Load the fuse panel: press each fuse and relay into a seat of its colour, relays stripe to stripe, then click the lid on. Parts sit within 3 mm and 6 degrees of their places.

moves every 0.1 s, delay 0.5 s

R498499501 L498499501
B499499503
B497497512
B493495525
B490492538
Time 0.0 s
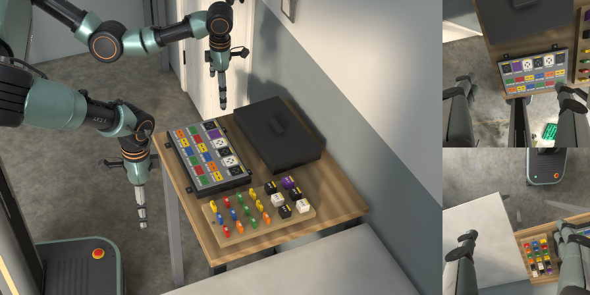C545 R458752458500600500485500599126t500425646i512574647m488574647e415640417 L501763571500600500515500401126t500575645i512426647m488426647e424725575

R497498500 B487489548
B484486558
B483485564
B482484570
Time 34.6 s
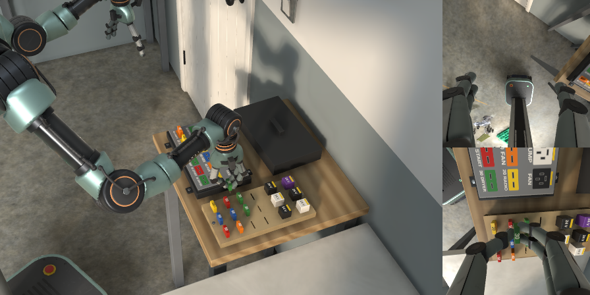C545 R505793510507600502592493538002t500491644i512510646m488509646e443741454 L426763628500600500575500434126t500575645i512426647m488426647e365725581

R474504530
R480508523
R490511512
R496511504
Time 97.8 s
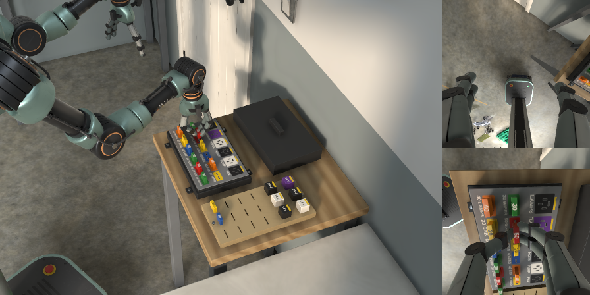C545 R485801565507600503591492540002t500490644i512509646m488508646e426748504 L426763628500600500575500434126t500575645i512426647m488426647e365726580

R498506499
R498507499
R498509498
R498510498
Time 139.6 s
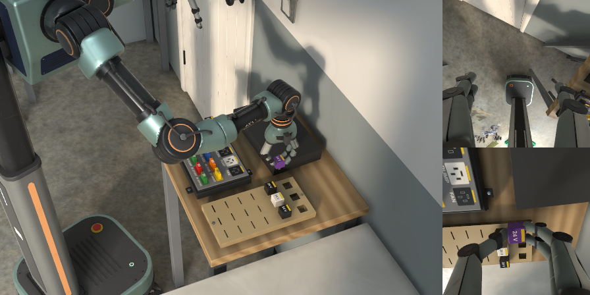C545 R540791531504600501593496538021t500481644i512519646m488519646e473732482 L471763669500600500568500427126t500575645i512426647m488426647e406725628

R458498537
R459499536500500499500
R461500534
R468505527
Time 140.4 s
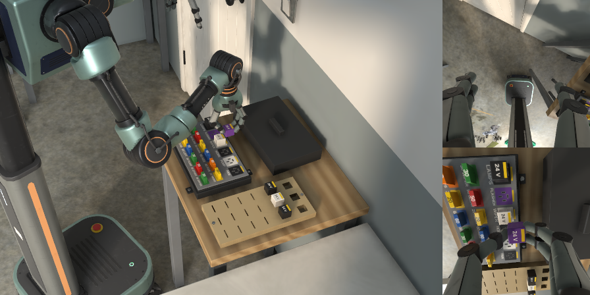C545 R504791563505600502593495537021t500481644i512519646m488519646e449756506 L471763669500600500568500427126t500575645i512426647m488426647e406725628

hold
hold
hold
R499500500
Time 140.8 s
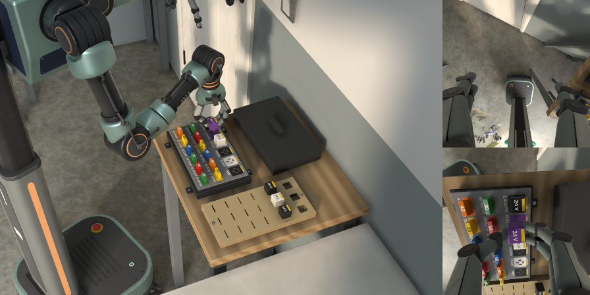C545 R496796570505600502593495538021t500481644i512519646m488519646e440759513 L471763669500600500568500427126t500575645i512426647m488426647e406725628

R501501500
R503502501500501500500
R503503501
R502503501
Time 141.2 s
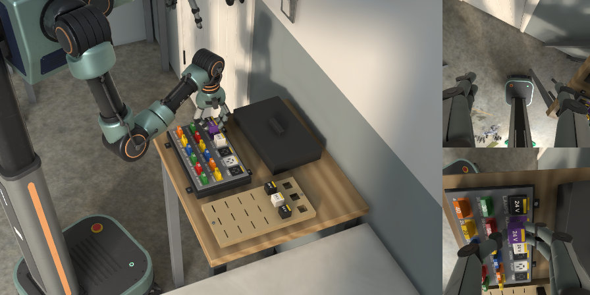C545 R496798569505600502593495538021t500481644i512519646m488519646e440759513 L471763669500600500568500427126t500575645i512426647m488426647e406725628

R500504501
R499504500
R499504499
R499505499
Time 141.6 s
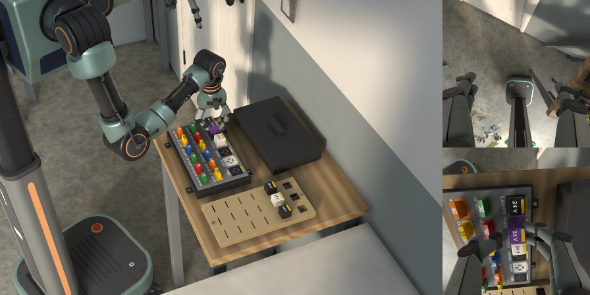C545 R497799570505600502593495537021t500481644i512519646m488519646e440759513 L471763669500600500568500427126t500575645i512426647m488426647e406725628

R499506499500501500500
R499508499
R499509499500500500500
R498510499
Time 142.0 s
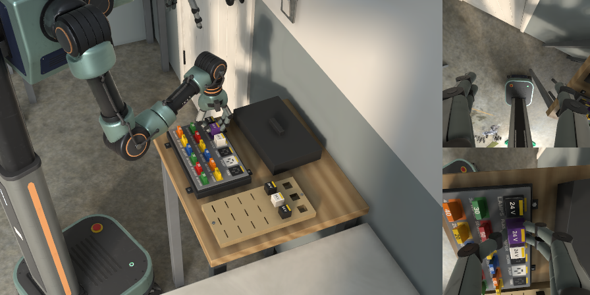C545 R498801570505600502593495537021t500481644i512519646m488519646e440759513 L471763669500600500568500427126t500575645i512426647m488426647e406725628

R498512499t500539476m500465482
R498513498t500540474m500466483
R499514498
R498511499
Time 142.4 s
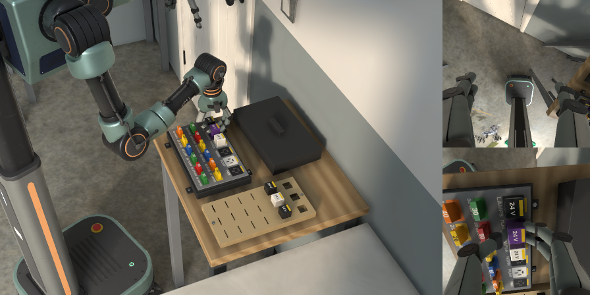C545 R498802570505600502593494536021t500481644i512519646m488519646e440759513 L471763669500600500568500427126t500575645i512426647m488426647e406725628

hold
hold
R499510499t500538476i500466483m500467484
R499507499t500520491i500482494m500483494
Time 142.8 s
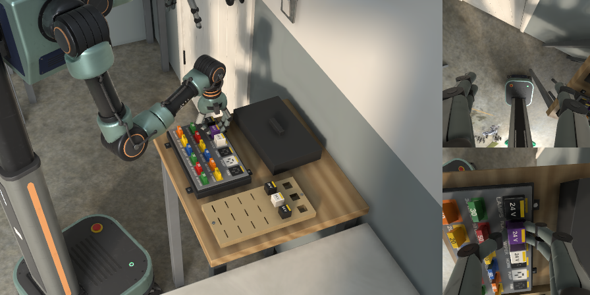C545 R498803570506600502593494536020t500482644i512519646m488519646e439759513 L471763669500600500568500427126t500575645i512426647m488426647e406725628

R499503499t500499500i500500501m500500501
R499501500t500499500i500501500m500501500
R499499500t500498500i500503500m500503500
R499496500t500499500
R499491499t500499500i500502500m500502500
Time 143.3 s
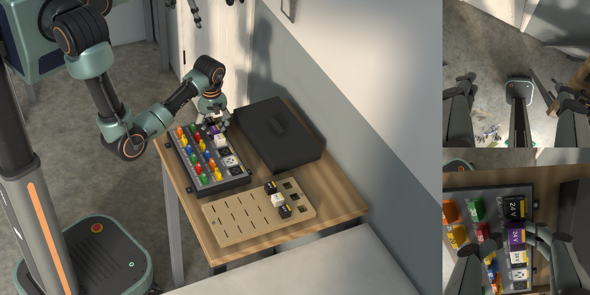C545 R498803570506600502593494536021t500481643i512519646m488520646e440759513 L471763669500600500568500427126t500575645i512426647m488426647e406725628

R500483497
R503478493
R512485479i500502500m500501500
R522494464t500498501i500503500m500502500
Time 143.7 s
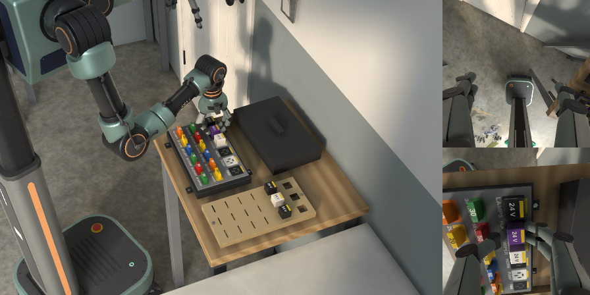C545 R498803570505600502593495536027t500477644i512522646m488522646e440759513 L471763669500600500568500427126t500575645i512426647m488426647e406725628

R527499455500500501500t500497501
R528499454
R527499455t500498501
R526499458
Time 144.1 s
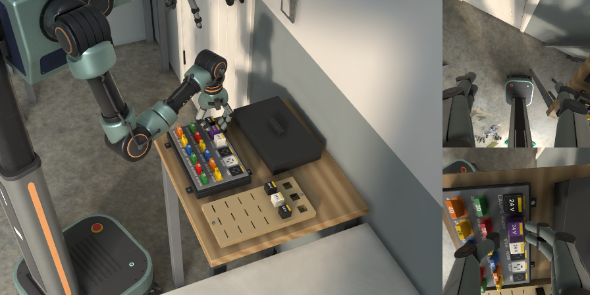C545 R500796566505600502593494536029t500477644i512523646m488523646e445757508 L471763669500600500568500427126t500575645i512426647m488426647e406725628

R527498457500499500500
R527498456t500499500
R527499456
R527499455500500500500
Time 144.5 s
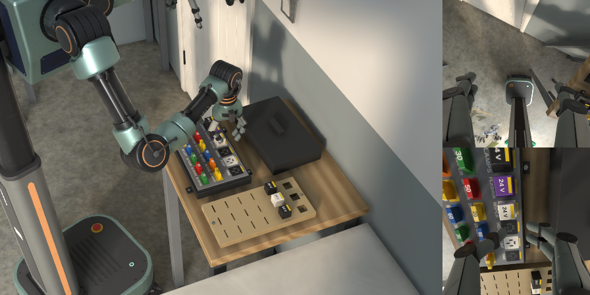C545 R511796549504600502593495536033t500475645i512525646m488525646e459744485 L471763668500600500568500427126t500575645i512426647m488426647e406725628

R526499456
R526498457499500500500
R526498457
R526499457500499500500
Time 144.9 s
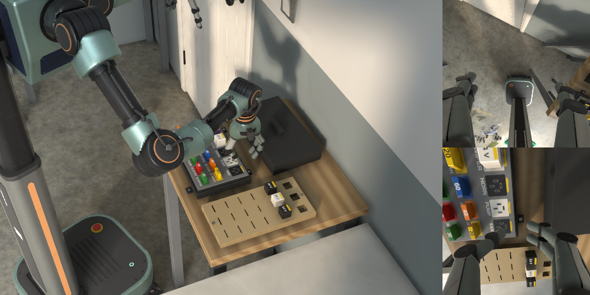C545 R525796528504600502593496537034t500473645i512525646m488525646e469725469 L471763669500600500568500427126t500575645i512426647m488426647e406725628

R525501458
R522505463500500500500
R514513475
R505521489499500500500
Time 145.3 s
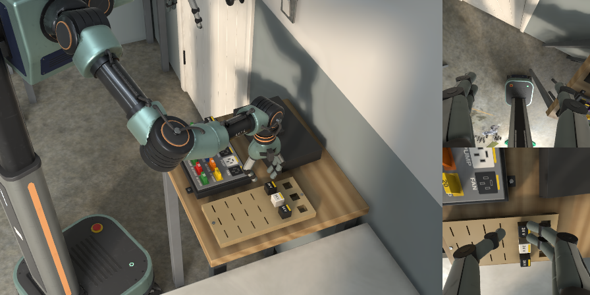C545 R537796509503600501593497537035t500473645i512525646m488525646e474712464 L471763669500600500568500427126t500575645i512426647m488426647e406725628

R500519497
R498514500
R498506500
hold
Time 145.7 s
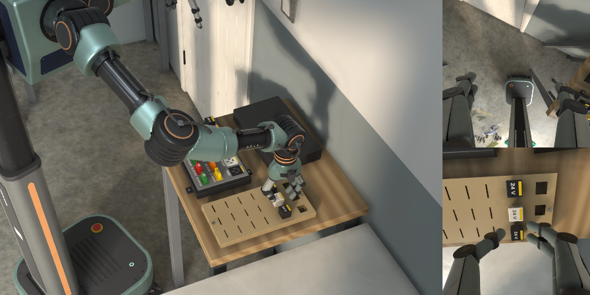C545 R547799494502600502593497537035t500473645i512525646m488525646e475714467 L471763669500600500568500427126t500575645i512426647m488426647e406725628

hold
R498499500t500504500i500496500m500497500
Rt500505500i500495500m500496500
Rt500505500
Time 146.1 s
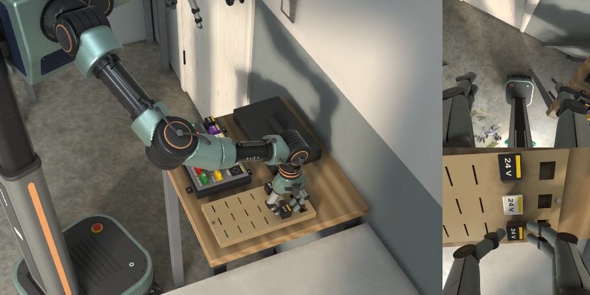C545 R548806493502600501593498538035t500473645i512525646m488525646e474721470 L471763669500600500568500427126t500575645i512426647m488426647e406725628

Rt500505500i500495500m500496500
Rt500505500i500495500m500496500
R498498500t500499500i500499500m500499500
R498495500t500517493i500487495m500488496
R498491500t500533482i500475488m500475489
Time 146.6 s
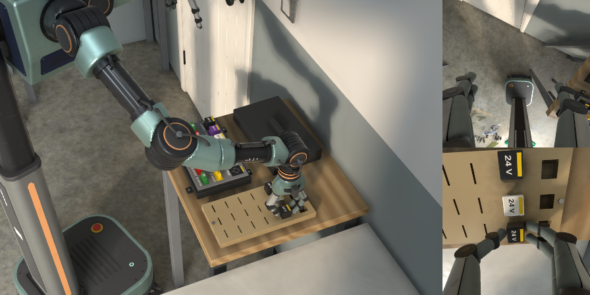C545 R548806493502600501593497538027t500477645i512522647m488522646e474721471 L471763669500600500568500427126t500575645i512426647m488426647e406725628

R498481499t500544470i500465481m500466482
R496472501t500542472i500466482
R489468513i500465482m500466483
R478471527t500540473
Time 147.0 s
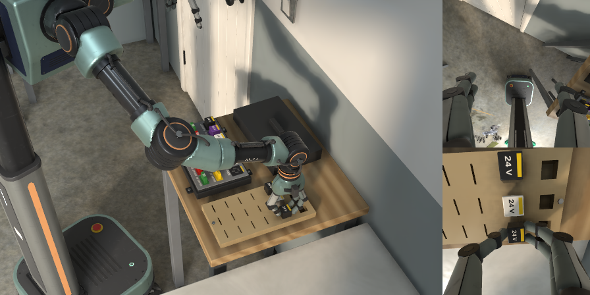C545 R548806494502600501593497538024t500479646i512520647m488520646e474720470 L471763669500600500568500427126t500575645i512426647m488426647e406725628

R470481536
R465491542501500500500
R465497542501500499500
R466498542
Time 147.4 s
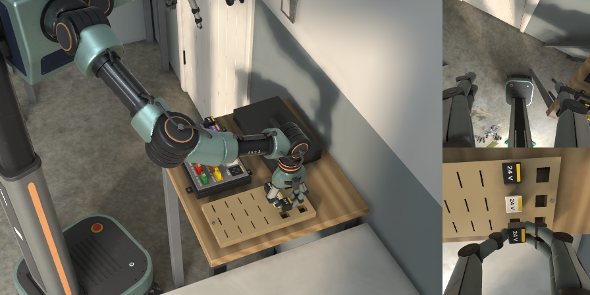C545 R546796496503600501593497538021t500481644i512519646m488520646e476709465 L471763669500600500568500427126t500575645i512426647m488426647e406725628

R465499543
R466498543
R466498542
R466498542501500499500
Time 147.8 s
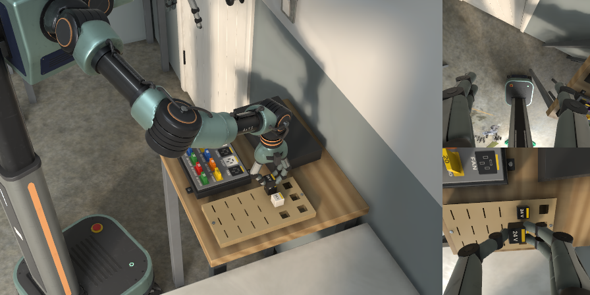C545 R533791513504600501592496538021t500482644i512519646m488520646e477701462 L471763669500600500568500427126t500575645i512426647m488426647e406725628

R467499542
R470500538
R475505531
R482511522
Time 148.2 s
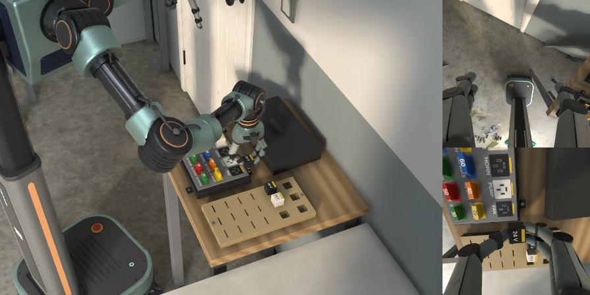C545 R519791531504600501593496538021t500482644i512519646m488520646e469721466 L471763669500600500568500427126t500575645i512426647m488426647e406725628

R490514510
R496513503
R499507499
hold
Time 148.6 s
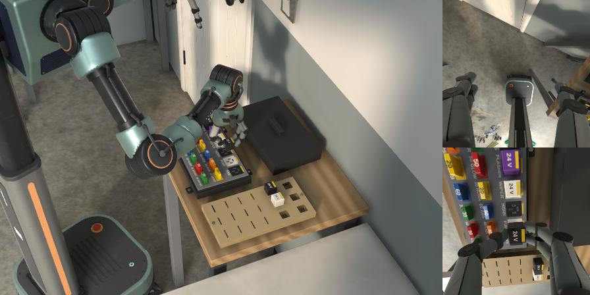C545 R505793548505600502593495538021t500482644i512519646m488520646e458743481 L471763669500600500568500427126t500575645i512426647m488426647e406725628

hold
R498499500
hold
R500500501
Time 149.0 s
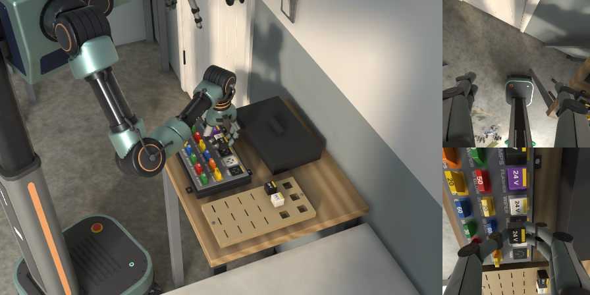C545 R504797550504600502592495538021t500482644i512519646m488520646e453748486 L471763669500600500568500427126t500575645i512426647m488426647e406725628

R502502501
R502503502
R502503502
R501503501t500540475m500465482
R499504500
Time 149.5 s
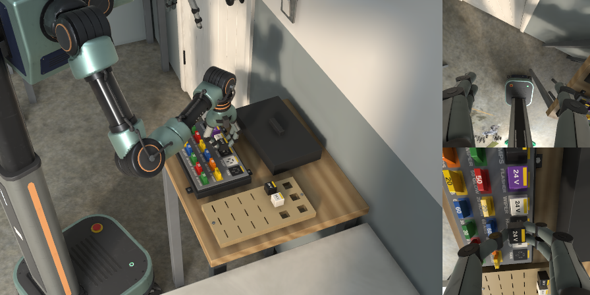C545 R504798550504600502592495538021t500482644i512519646m488520646e453748486 L471763669500600500568500427126t500575645i512426647m488426647e406725628

R498504500500500499500
R498504500
R498505500
R498506500
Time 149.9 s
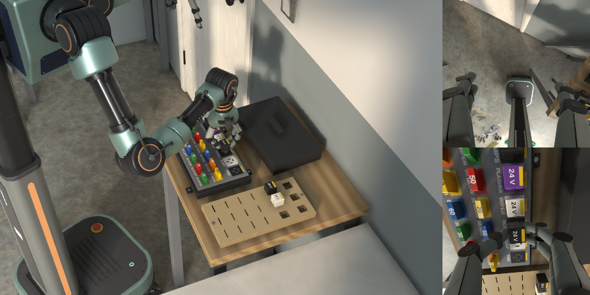C545 R506800551504600502592495538021t500481644i512519646m488520646e453749488 L471763669500600500568500427126t500575645i512426647m488426647e406725628

R498508499
R498509499
R498510499
R498512499t500540473m500466483
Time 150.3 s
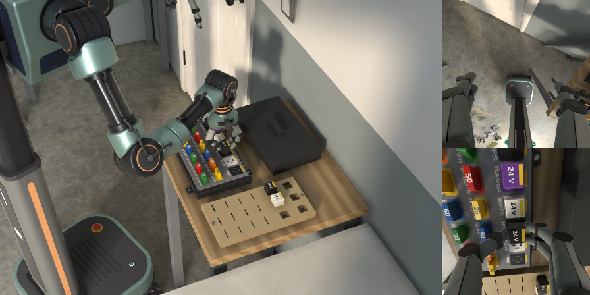C545 R506801551506600502592494538021t500482644i512519646m488520646e451750488 L471763669500600500568500427126t500575645i512426647m488426647e406725628

R498514499
hold
hold
R498510499
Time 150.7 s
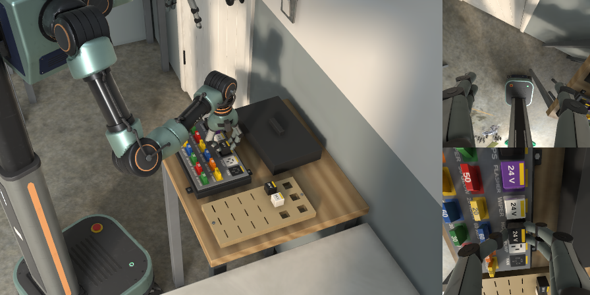C545 R505802551506600502592493538021t500482644i512519646m488519645e451750489 L471763669500600500568500427126t500575645i512426647m488426647e406725628

hold
Rt500535479i500470486m500470487
R498507500t500516494i500486496m500487496
R498503500t500499500i500500501m500500501
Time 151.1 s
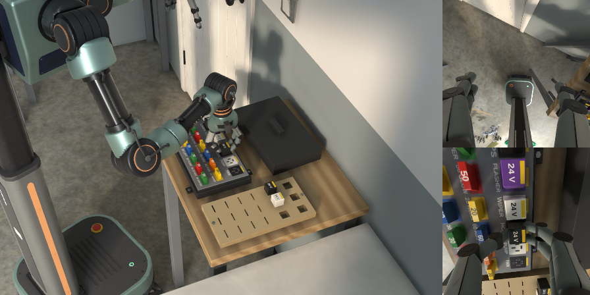C545 R506803551506600502592493538020t500482643i512520646m488520645e451750489 L471763669500600500568500427126t500575645i512426647m488426647e406725628

R499501500t500498500i500501500m500501500
R499500500t500497500i500502500m500502500
R498496500i500502500m500502500
R498492500i500502500m500502500
R499484498
R502477495
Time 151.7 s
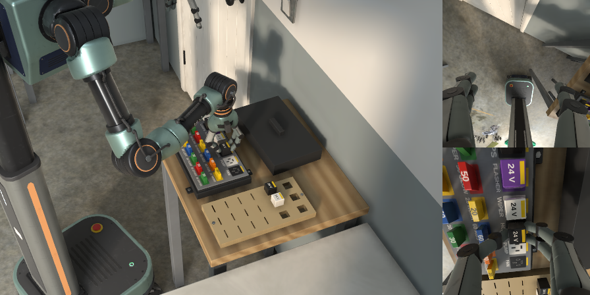C545 R506803551505600502592494538025t500479644i512521647m488521646e451750489 L471763669500600500568500427126t500575645i512426647m488426647e406725628

R513482483t500499501i500502500m500501500
R525492468500500501500t500497501m500501500
R532498458t500497501m500501500
R533499457500500501500t500497501i500501500m500501500
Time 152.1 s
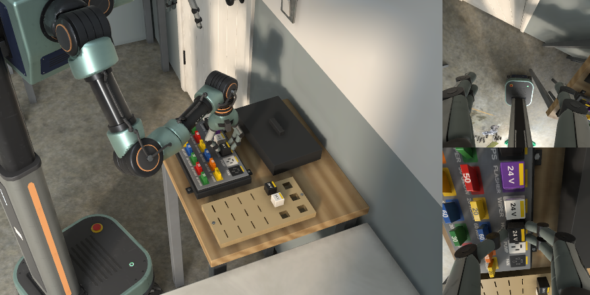C545 R506799550505600502592494538028t500478644i512523647m488523646e452749488 L471763669500600500568500427126t500575645i512426647m488426647e406725628

R531499459
R532498458
R532498458499500500500
R531499458t500499500
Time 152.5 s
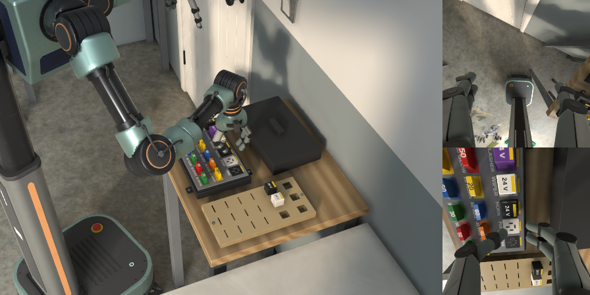C545 R517796536504600502592495538032t500475645i512525647m488524646e463735475 L471763669500600500568500427126t500575645i512426647m488426647e406725628

R530501460500500500500
R528503462500500500500
R520510473
R510519486
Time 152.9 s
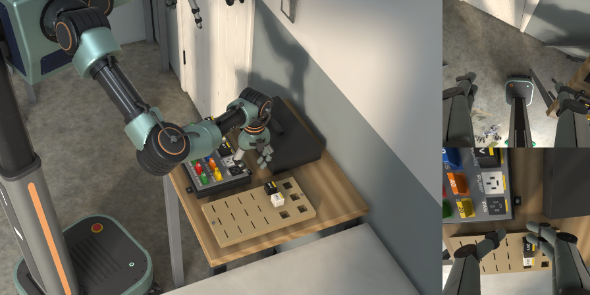C545 R530796521503600501593496538034t500474645i512525647m488525646e471719466 L471763669500600500568500427126t500575645i512426647m488426647e406725628

R502521495
R499516499
R498508500
R498502501
